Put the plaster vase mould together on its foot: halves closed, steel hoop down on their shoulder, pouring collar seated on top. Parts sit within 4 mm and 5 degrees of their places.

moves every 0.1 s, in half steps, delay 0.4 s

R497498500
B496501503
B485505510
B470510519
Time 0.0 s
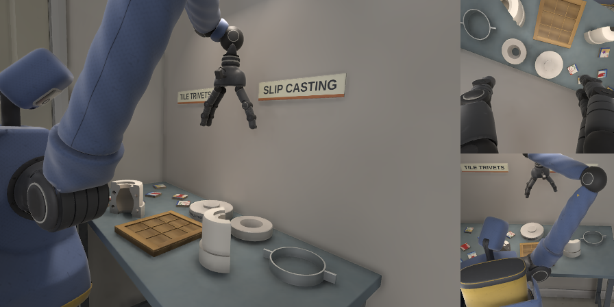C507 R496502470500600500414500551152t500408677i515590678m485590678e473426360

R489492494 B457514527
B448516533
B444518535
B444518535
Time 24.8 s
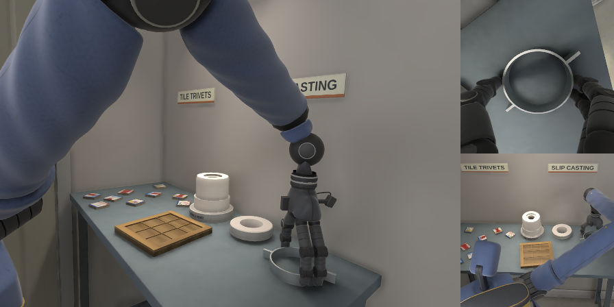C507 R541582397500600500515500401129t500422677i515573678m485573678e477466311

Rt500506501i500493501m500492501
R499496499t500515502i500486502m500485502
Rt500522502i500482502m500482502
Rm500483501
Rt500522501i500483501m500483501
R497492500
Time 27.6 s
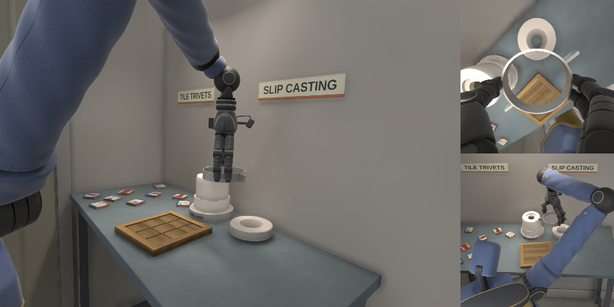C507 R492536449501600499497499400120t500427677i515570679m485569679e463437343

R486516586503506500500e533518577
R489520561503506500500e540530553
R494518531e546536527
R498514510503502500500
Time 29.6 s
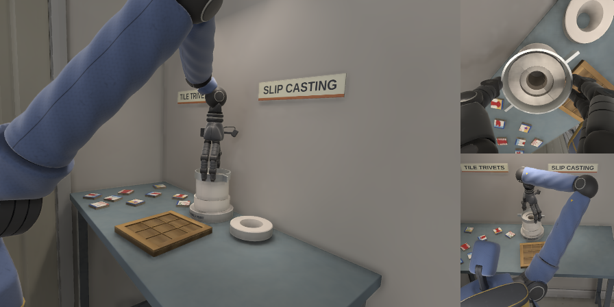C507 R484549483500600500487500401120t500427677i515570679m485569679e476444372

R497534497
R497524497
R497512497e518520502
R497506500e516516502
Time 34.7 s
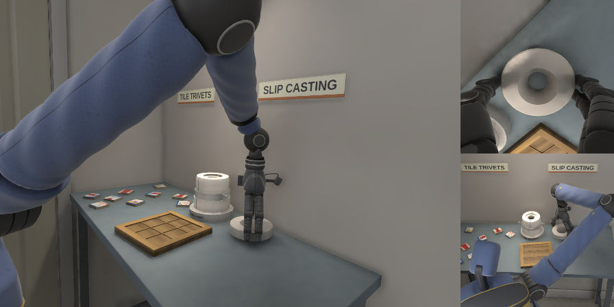C507 R518581445500600500496500400132t500420677i515576679m485574678e489463342

Ri500497501m500497501
R499496499500498500500t500511503i500489502m500490502
Rt500520503i500482502m500483502
Rt500523502i500480502m500482502
Rt500524501i500480501
R497490500m500482501
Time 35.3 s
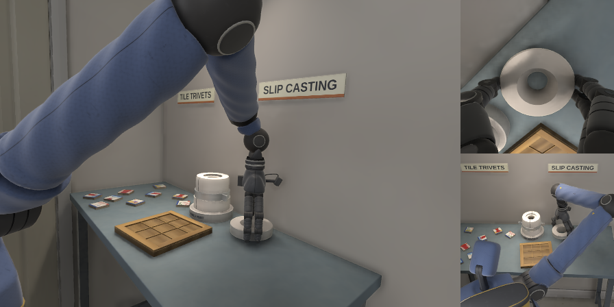C507 R518581445500600500497500400125t500425677i515572678m485573679e489463342

R496480499
R496458499
R494434500
R489408500
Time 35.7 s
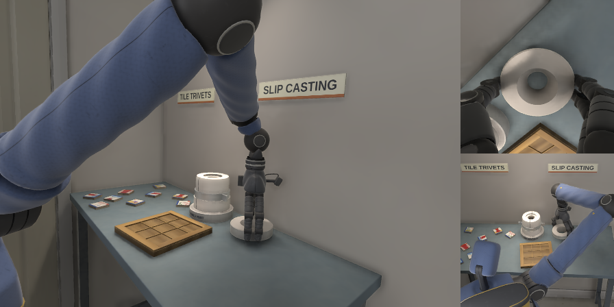C507 R518581445500600500497500400123t500427677i515571678m485572679e489463342

R480394500
R466390500
R453392501
R439400501
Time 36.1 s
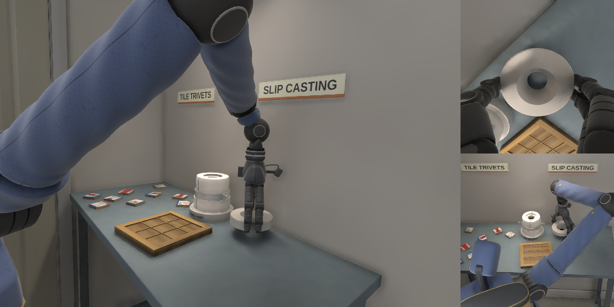C507 R517569445500600500497500400123t500426677i515571678m485572679e484457341

R426410508
R422424529
R423440553
R433458580
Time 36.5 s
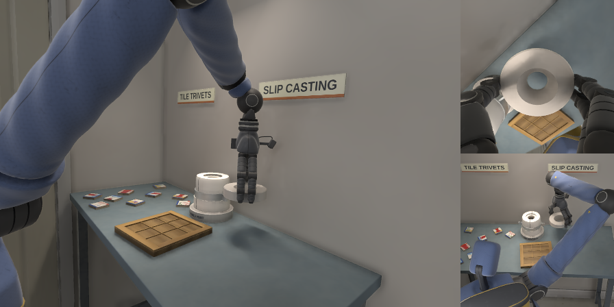C507 R508547446500600500497500400123t500426677i515571678m485572679e473447339

R442474595
R453490604
R462500604
R471512593
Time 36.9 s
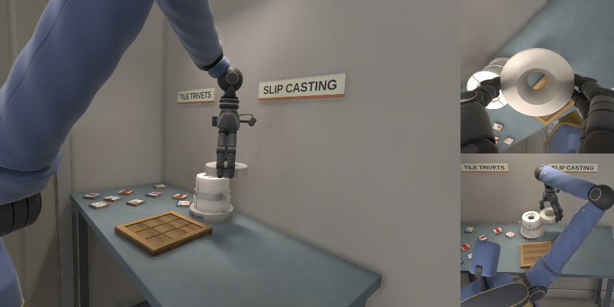C507 R493535456501600500497500400123t500426677i515571678m485572679e466438347

R476522576e534522570
R485524548e548536543
R495522521e545538518
R497510503
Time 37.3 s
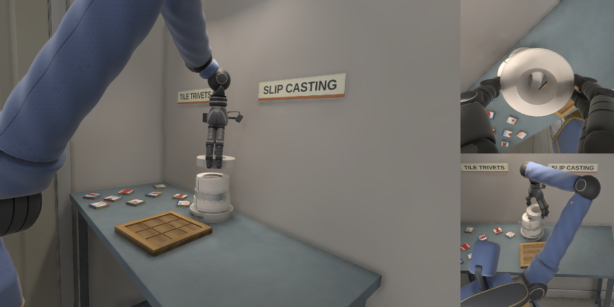C507 R486535477500600499497499400123t500426677i515571678m485572679e465434366

R496500499
hold
hold
R497502500
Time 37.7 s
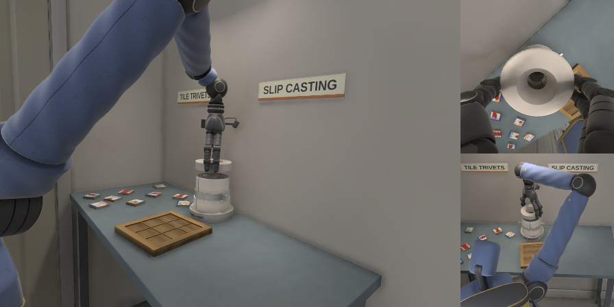C507 R485540483500600500497500400123t500426677i515571678m485572679e472440372

R499508499
R499514499
R499516499
R497514500
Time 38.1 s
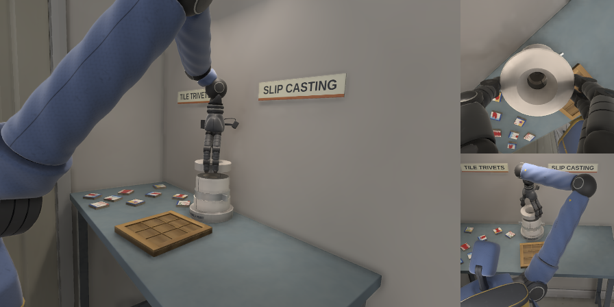C507 R484540483500600500497500400123t500426677i515571678m485572679e472440372

R497510500
R496506499
R497504497
hold
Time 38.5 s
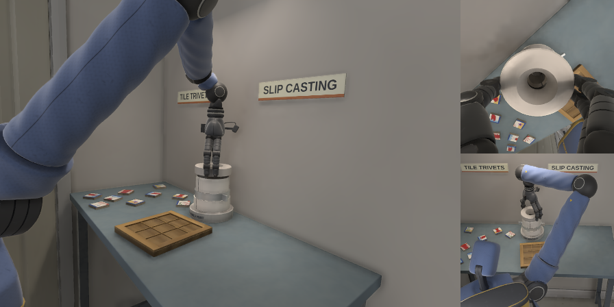C507 R484544483500600500497500400123t500426677i515571678m485572679e474441372

R497498500
R497498500
hold
Rt500517501i500485501m500487501
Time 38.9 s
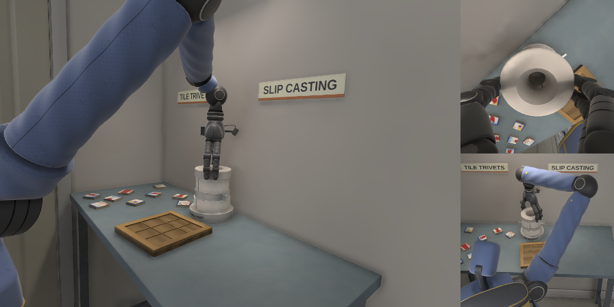C507 R484546483500600500497500400123t500426677i515571678m485572679e475442372

Rt500506501i500495501m500496501
Rt500499500i500501500m500501500
R497494500t500498500i500502500m500502500
R497492500t500497500i500503500m500503500
R497488497t500497500i500504500m500504500
R497480497t500490500i500512500m500512500
R496464499t500487500i500515500m500510501
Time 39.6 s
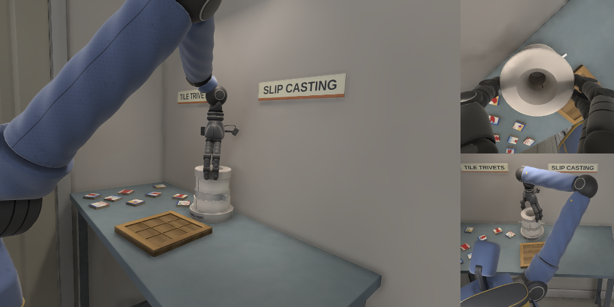C507 R484546483500600500497500400127t500424677i515573678m485573679e475442372

R497448500t500489500i500512500m500511500
R497432500
R497424497
R496428499e472478500
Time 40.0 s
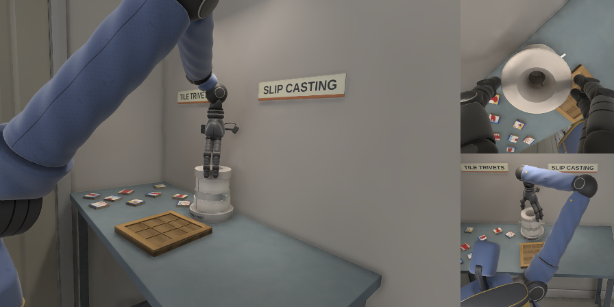C507 R484542483500600500497500400149t500414677i515585678m485584679e473440372

R497440500
R499458501500500500500
R499472499
R497486497
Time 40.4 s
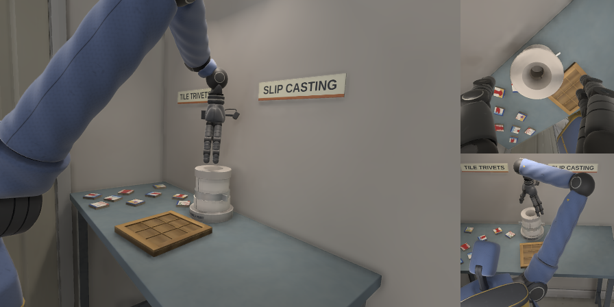C507 R484528483500600500497500400152t500408677i515591678m485590679e466435371

hold
hold
hold
R497496500
